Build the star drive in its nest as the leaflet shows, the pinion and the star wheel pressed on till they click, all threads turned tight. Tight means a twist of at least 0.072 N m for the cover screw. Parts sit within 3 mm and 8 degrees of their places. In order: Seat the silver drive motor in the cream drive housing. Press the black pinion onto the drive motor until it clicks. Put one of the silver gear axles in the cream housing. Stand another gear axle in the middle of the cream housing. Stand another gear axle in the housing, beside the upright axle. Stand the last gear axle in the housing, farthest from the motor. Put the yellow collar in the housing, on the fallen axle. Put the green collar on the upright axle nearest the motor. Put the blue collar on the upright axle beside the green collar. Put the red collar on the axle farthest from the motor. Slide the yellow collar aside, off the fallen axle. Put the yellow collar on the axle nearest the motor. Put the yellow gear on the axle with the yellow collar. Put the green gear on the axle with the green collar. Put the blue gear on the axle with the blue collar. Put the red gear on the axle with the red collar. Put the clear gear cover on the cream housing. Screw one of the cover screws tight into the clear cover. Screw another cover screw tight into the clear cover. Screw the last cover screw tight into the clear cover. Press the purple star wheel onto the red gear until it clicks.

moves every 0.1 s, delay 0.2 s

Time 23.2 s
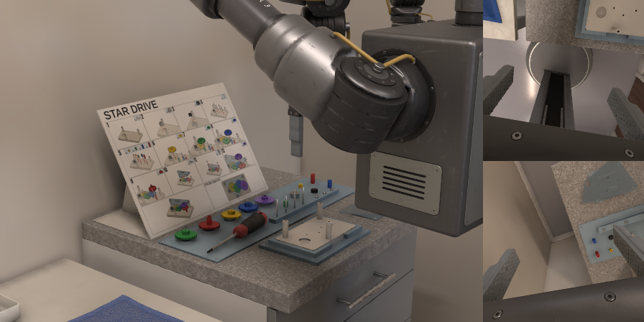C516 R594576671500600500429500430110e647486642 L534585562500600500571500570110e479501538

hold
R500498500 L500498500
R500493500e500493500 L500493500e500493500
R500486499e500485500 L500486500e500486500
R500479499e500479500 L500479499e500479500
R500474499e500477499 L500475499e500476498
R500472500e500475498 L500472499e500474497
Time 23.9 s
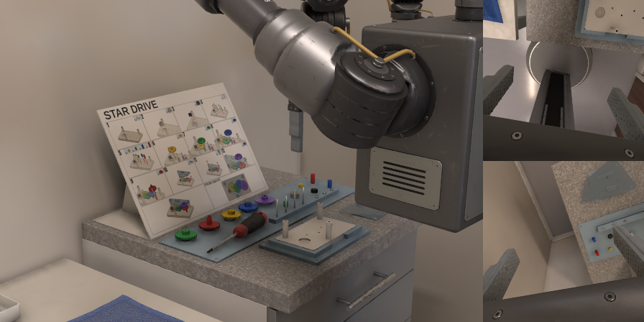C516 R594573671500600500429500430110e647483641 L534582562500600500571500570110e479498538

R500475500e500476499 L500475500e500476499
R500477500e500477500 L500477500e500477500
R500477500e500477500 L500478500e500478501
R500478500e500478500 L500478500e500478501
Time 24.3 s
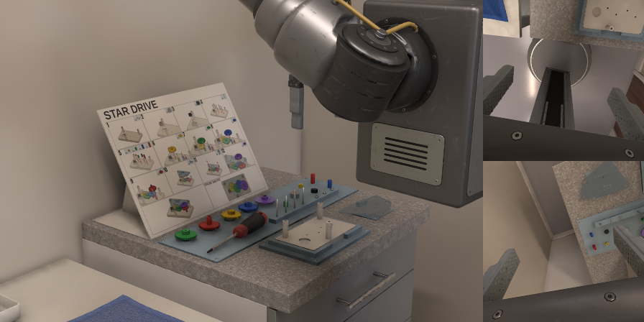C516 R594562671500600500429500430110e647473641 L534571562500600500571500570110e479488537

R500478500e500478500 L500478500e500478500
R500478500e500479500 L500478500e500478500
R500478500e500479500 L500479500e500479500
R500479499e500479500 L500479500e500479500
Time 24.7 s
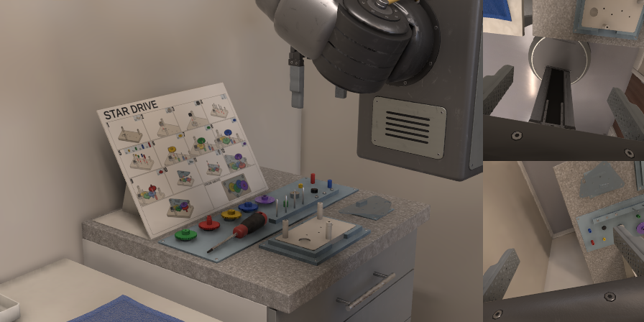C516 R594553671500600500429500430110e647464641 L534562562500600500571500570110e479478537

R500480500e500479500 L500480500e500480501
R500482500e500480501 L500482499e500481502
R500487500e500484503 L500487499e500485503
R500493499e500491502 L500493500
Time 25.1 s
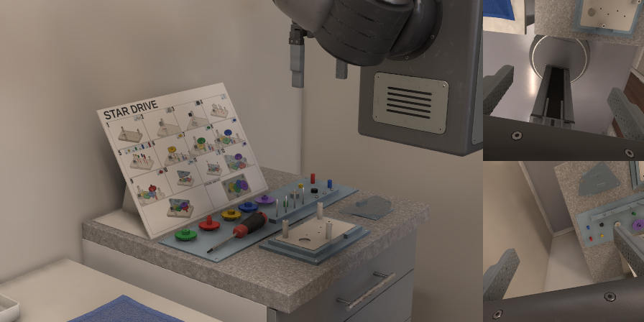C516 R594544671500600500429500430110e647455641 L534553562500600500571500570110e479470537

hold
hold
hold
hold
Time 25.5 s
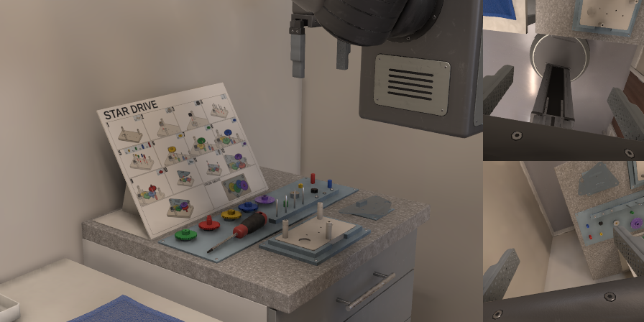C516 R594541671500600500429500430110e647451642 L534550562500600500571500570110e479466538

hold
B500500507
B500500521
R498500500 B500500539
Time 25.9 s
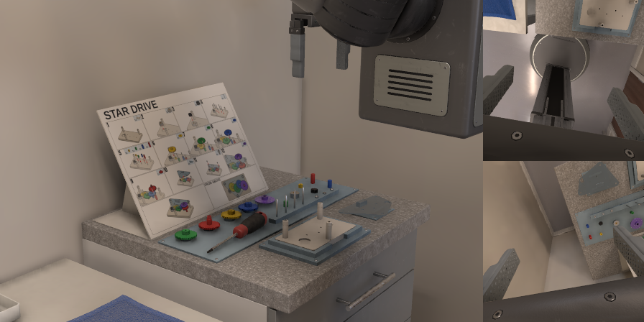C516 R594541671500600500429500430110e647451642 L534550562500600500571500570110e479466538

L498500498 B500500554
R495499498 B500500565
L497500497 B500500570
B500500573
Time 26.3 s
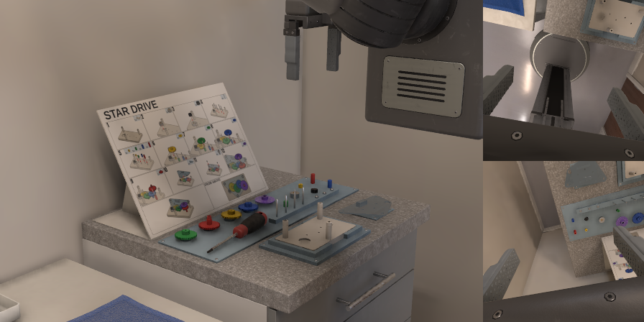C516 R575541670500600500438500422110e634451646 L529550554500600500562500578110e477466527

B500500571
B500500564
B500500553
B500500537
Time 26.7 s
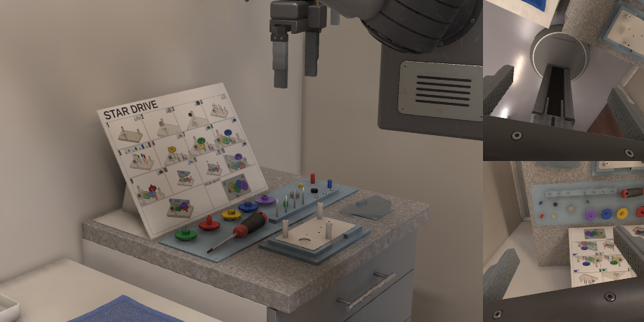C516 R543541662500600500455500411110e606451651 L521550539500600500545500589110e476466502

R501500501 L501500501 B500500521
R502500502
R504500503 L502499503
R503500502
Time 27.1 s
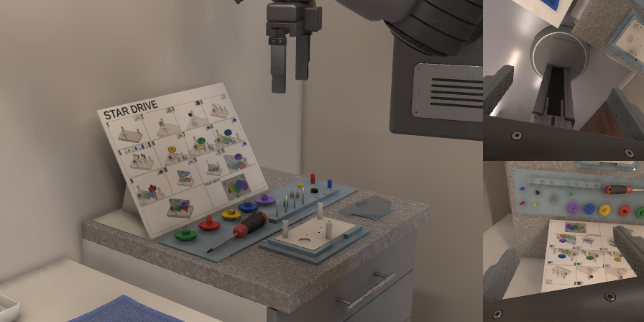C516 R529541656500600500464500407110e590451651 L519550532500600500536500593110e478466488

hold
hold
hold
hold
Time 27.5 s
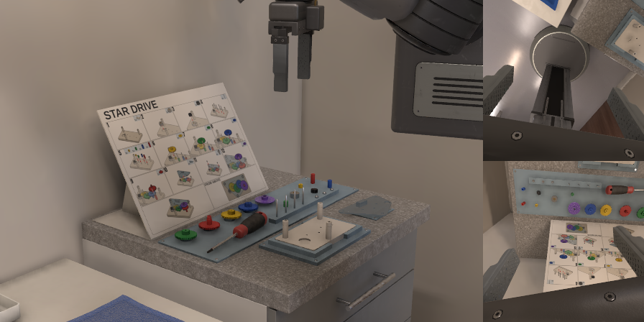C516 R530541657500600500463500407110e590451651 L519550533500600500536500593110e479466489

hold
L501500500
hold
L500500500
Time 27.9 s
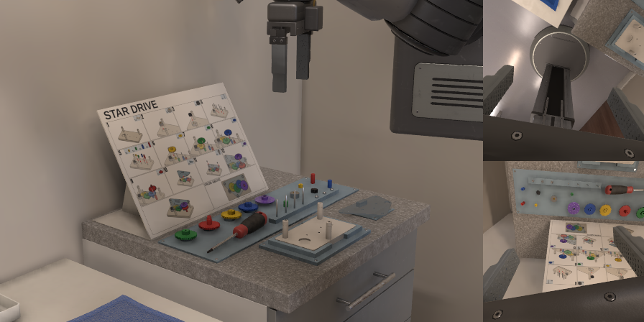C516 R530541657500600500463500407110e590451651 L519550532500600500536500593110e479466489

R500499500
R503499503
R507498508501501501500
R511498514501502502500
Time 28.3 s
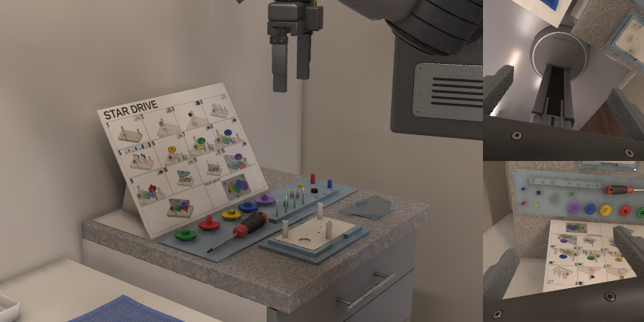C516 R530541657500600500463500407110e590451651 L519550533500600500536500593110e478466489

R516497518502502502500e518500502
R519497521502502502500e522499502
R523498523502503503500e526501503
R527499525502503503500e530504505
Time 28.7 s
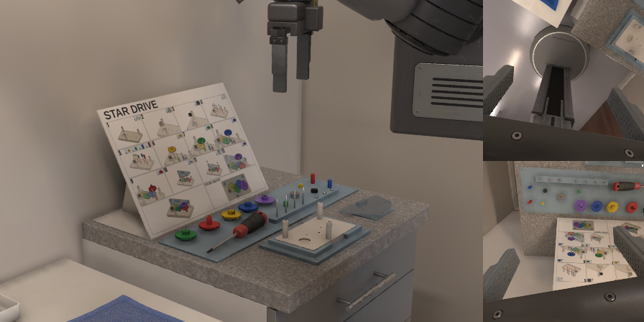C516 R535540663498600502461501408110e596451652 L519550533500600500536500593110e478466489

R531501527502503503500e533507505
R534504527502503503500e535510505
R536509525501503503500e537513505
R538513523500502503500e537516506
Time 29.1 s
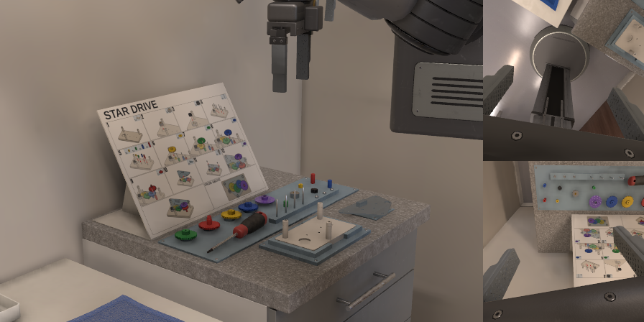C516 R547540673493600504457501410110e608453654 L519550532500600500536500593110e478466489

R538517520
R537522516499500502500
R535528512498499503500
R532534507497497503500
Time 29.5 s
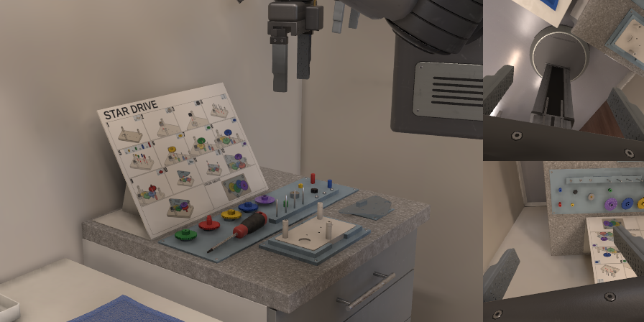C516 R562546682490599504456499410110e624459656 L519550533500600500536500593110e478466489

R527538502497496502500e528537508
R522542496496494501500e523541509
R514544491496492502500e518542509
R508546486496489502500e511544510
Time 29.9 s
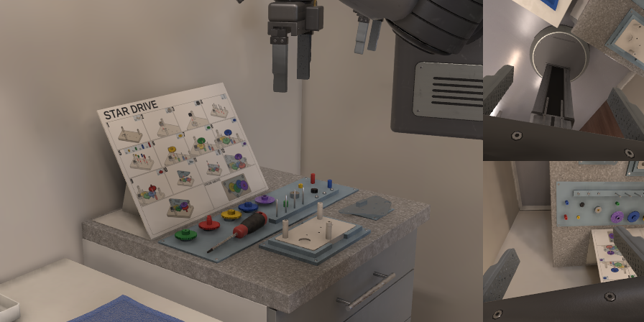C516 R575560684485599499460493409110e638473659 L519550533500600500536500593110e478466489

R501546482496487501500e506545511
R495544479496485501500e499543511
R489541477497484501500e493541511
R485537475497482501500e486538511
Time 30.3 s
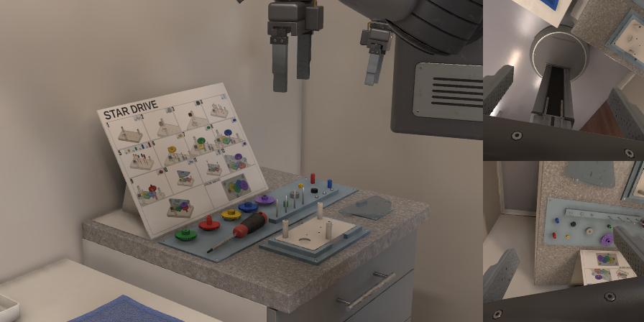C516 R577579678483598490475486404110e644491663 L519550533500600500536500593110e478466489

R481534475498480501500e481534512
R479529476500479501500e477528510
R478524477501478501500e475523509
R479520478502478501500e474521508
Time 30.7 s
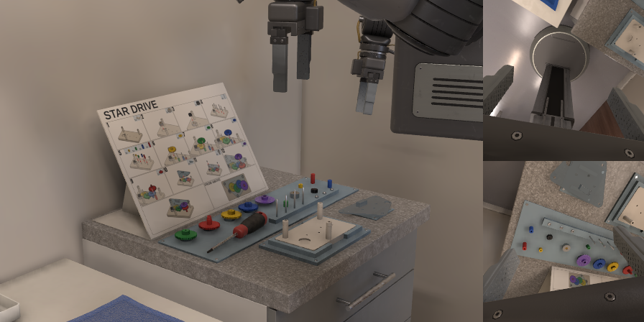C516 R571594669485597483502483402110e639507668 L519550533500600500536500593110e479466488

R479516481503478501500e471516508 Le501500501
R479513485504479500500e470510508
R478509488505478500500e466504508
R480506491506478499500e467501506
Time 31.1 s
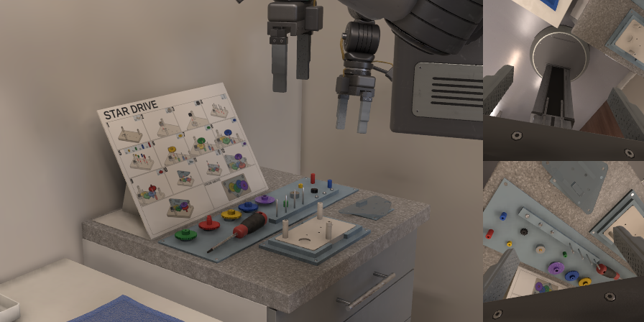C516 R562602661490598482531485406110e628515671 L519550533500600500536500593110e478466489

R485503494506481499500e474499504
R487501497507482499500e476497503
R489499500506484499500e476493503
R490497502506486499500e479491502
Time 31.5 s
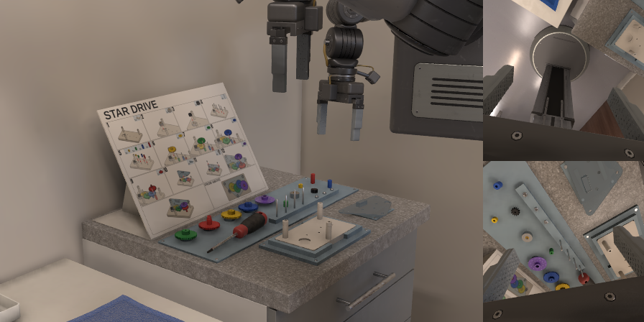C516 R554605657495599487558492419110e616516674 L519550533500600500536500593110e479466489

R491497503506488499500e482492501
R493497503505490499500e486493501
R495497503504492499500e489493501
R496497503504494499500e491494501
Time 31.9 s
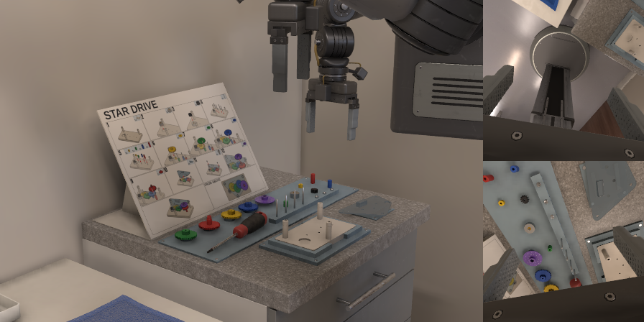C516 R551604658499600495572498431110e607513674 L519550533500600500536500593110e479466489

R497497502503495499500
hold
hold
hold
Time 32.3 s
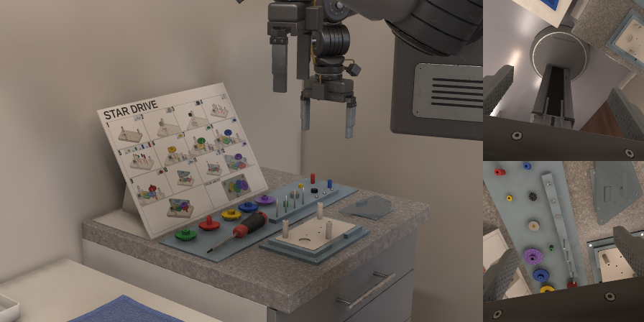C516 R549603660500600500578500437110e603511675 L519550533500600500536500593110e479466489

R496507501500500500460
R492516503500500500460
R486528506500500500460
R481536508500500500460
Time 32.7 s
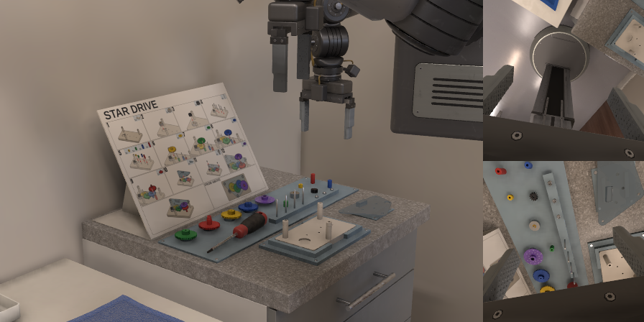C516 R548604660500600500578500437102e602511675 L519550533500600500536500593110e479466489

R477543509500499500460
R476547510501499501470e466519494
R476546509501500501500
R478541509
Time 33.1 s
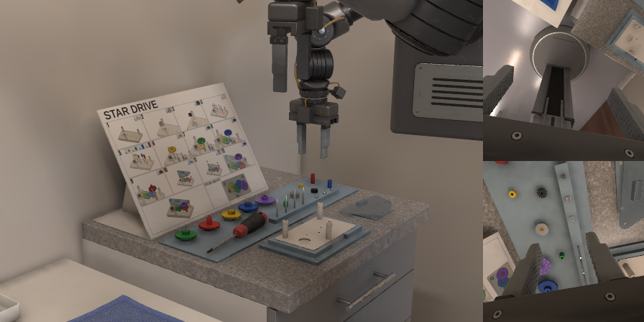C516 R540620663501600499578499438044e592517674 L519550533500600500536500593110e479466488

R483532506
R488521504
R494510502
hold
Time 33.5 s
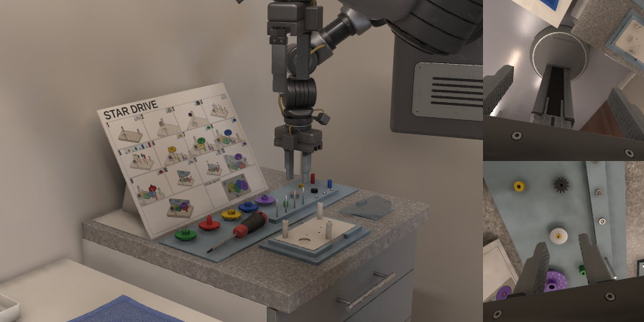C516 R532635667501600500578499438036e579526670 L519550533500600500536500593110e478466489

R500500500
hold
R500501500
R500506500
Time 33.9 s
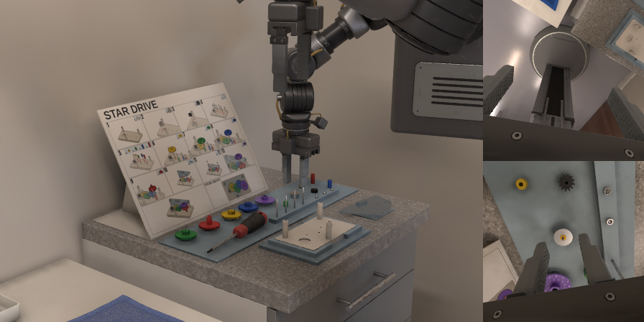C516 R531637667500600500578500438036e578527670 L519550533500600500536500593110e478466489

R500512500
R500515499
R500514500
R500509500
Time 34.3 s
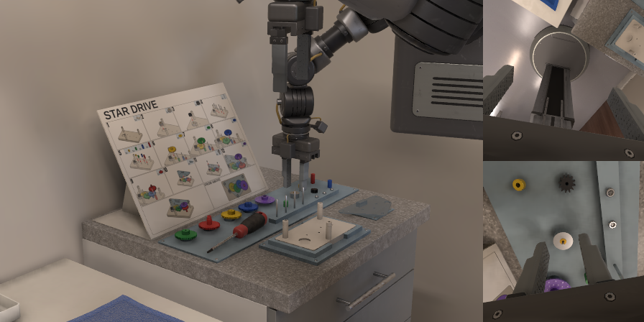C516 R531640667500600500578500438036e577529669 L519550533500600500536500593110e478466489

R500504500
hold
R500500499500500500464
R500499500
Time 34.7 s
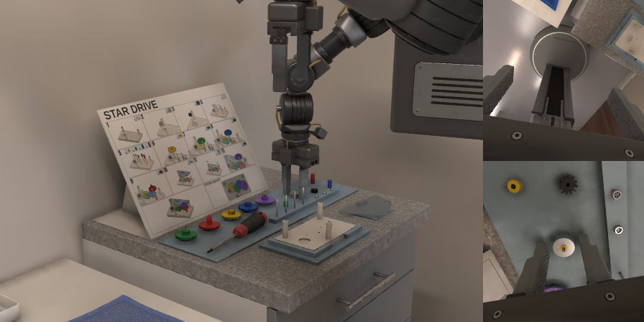C516 R531644667500600500578500438036e576532668 L519550533500600500536500593110e478466489

hold
hold
hold
hold
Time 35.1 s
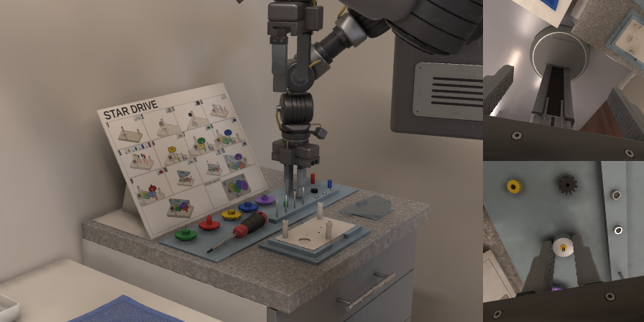C516 R531644667500600500578500438022e576532668 L519550533500600500536500593110e478466489

R500491499
R500481497
R500469490
R501463479e508478506
R500469464e501483503
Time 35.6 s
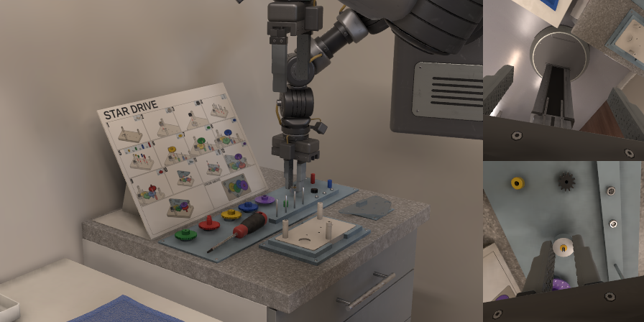C516 R531639666500600500578500438022e577529669 L519550533500600500536500593110e478466489

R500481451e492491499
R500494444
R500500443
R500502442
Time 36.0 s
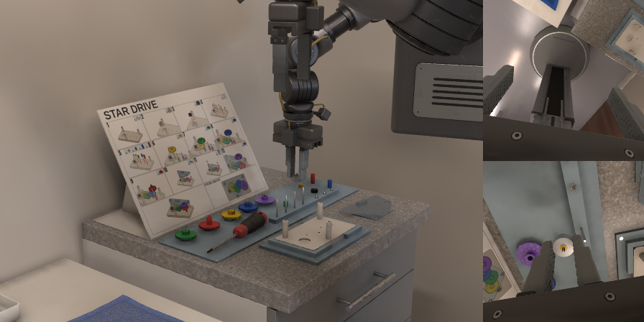C516 R531628651500600501578501438022e578523670 L519550533500600500536500593110e479466489

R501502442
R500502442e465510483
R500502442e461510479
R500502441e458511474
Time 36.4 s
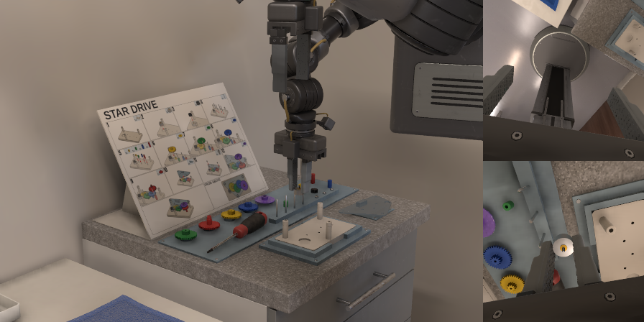C516 R531629627500600501578500438022e568527666 L519550533500600500536500593110e479466489

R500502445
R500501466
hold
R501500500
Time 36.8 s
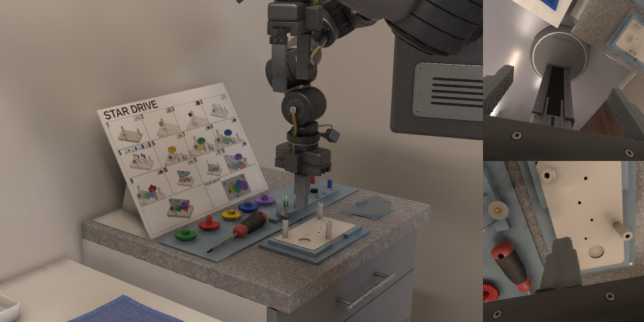C516 R530629604500600500578500438000e551532656 L519550532500600500536500593110e479466489

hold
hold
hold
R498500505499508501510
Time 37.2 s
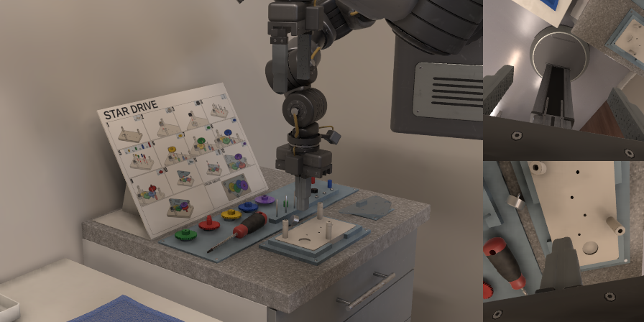C516 R531630604500600500578500438000e549532654 L519550533500600500536500593110e478466489

R497501513497517502517
R496503525493528504500
R495505533491537506517
R494509536491541507500
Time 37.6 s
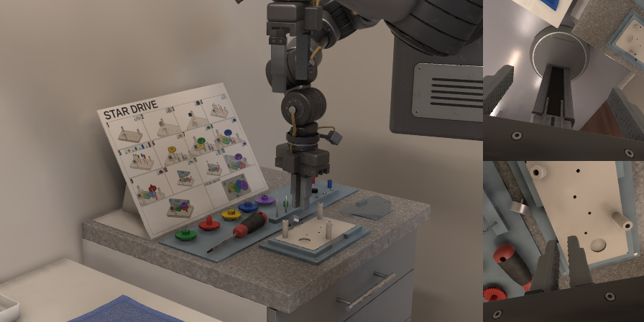C516 R530630607498600498567500426017e552533657 L519550532500600500536500593110e478466489

R494512533491539506500e545504518
R496515521494525504500
R497515509
R498510501
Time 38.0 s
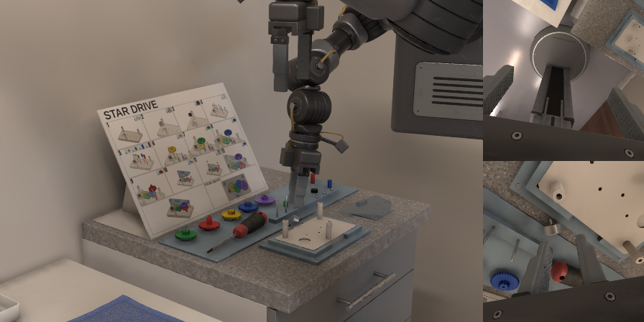C516 R528634621486598489519492402029e572534666 L520550533500600500536500593110e478466489

R499503500
hold
hold
hold
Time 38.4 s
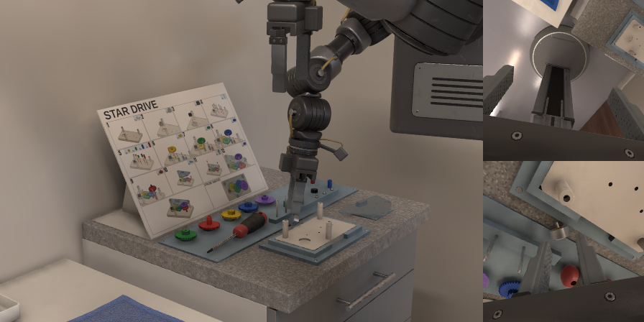C516 R527637622485598489516492402029e575536667 L519550532500600500536500593110e478466489

hold
R500503500500500501500
R501507501500499502500
R501510501
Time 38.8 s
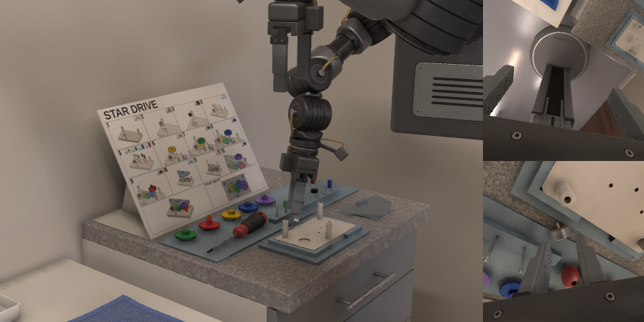C516 R527637622484598489517492402029e575536667 L519550533500600500536500593110e478466489

R501511500
R500512500
R500511500
R500507499
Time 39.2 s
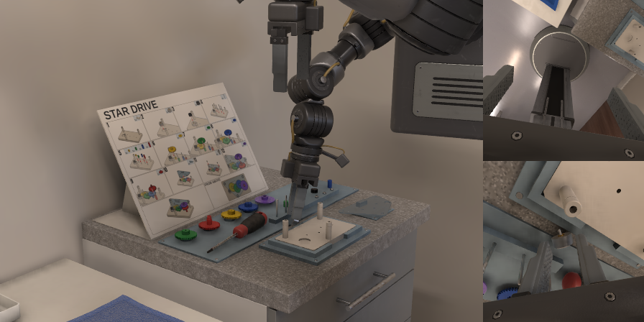C516 R528642622483598489517492402029e576538667 L519550533500600500536500593110e478466489

hold
hold
R500500500500500500471
hold
hold
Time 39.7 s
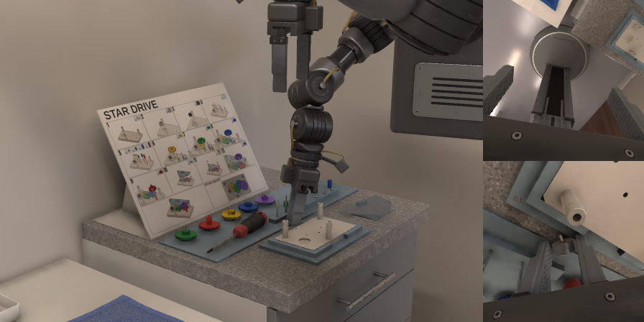C516 R527644622483598489518492402029e576540666 L519550533500600500536500593110e478466489

hold
hold
hold
R500497500
R500494500
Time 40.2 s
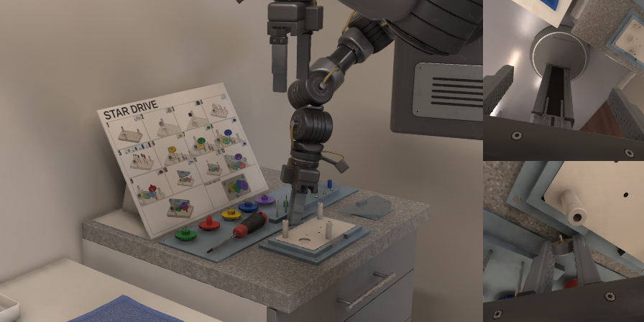C516 R527644622483598489518492402022e576540666 L519550533500600500536500593110e478466489

R500491500
R501489500500501499500
R503486500502506491500
R504484500503512483500
